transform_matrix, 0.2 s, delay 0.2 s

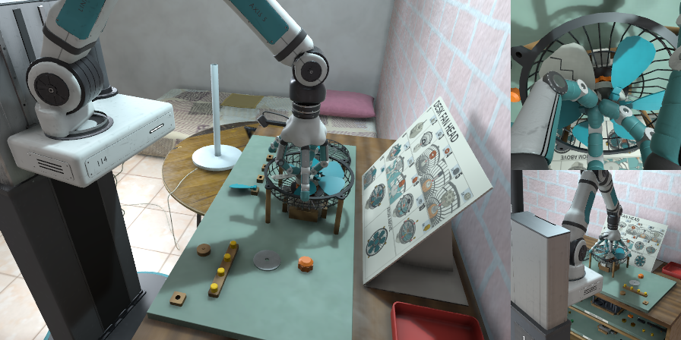R 533 189 125, 0 -1 -100, 76 65 -1, 5, tips 0 -10 132, 110 -36 131, 7 9 134, -7 8 134, -111 -36 130. Base. Camera 731 -505 567, -35 78 -52, 91 41 0
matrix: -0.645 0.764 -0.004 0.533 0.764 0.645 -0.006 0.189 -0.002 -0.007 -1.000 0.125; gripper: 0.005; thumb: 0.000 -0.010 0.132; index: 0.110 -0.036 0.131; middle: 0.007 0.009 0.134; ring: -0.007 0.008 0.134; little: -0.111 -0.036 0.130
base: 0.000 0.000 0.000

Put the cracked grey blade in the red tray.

matrix: -0.645 0.764 -0.005 0.532 0.764 0.645 -0.004 0.189 0.000 -0.006 -1.000 0.142; gripper: 0.000; thumb: 0.000 -0.007 0.129; middle: 0.003 0.005 0.130; ring: -0.004 0.005 0.130
